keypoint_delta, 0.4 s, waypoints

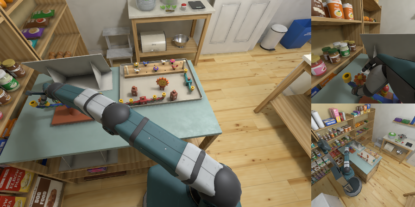R -594 603 462, -68 71 -19, -28 -1 96, 36, tips 15 11 125, 15 81 125, 7 44 68. Base. Head 0 54. Camera 768, 0 81 58, 100 0 0

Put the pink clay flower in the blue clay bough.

R500496500501500496499500504t500500500i500501500m500500505
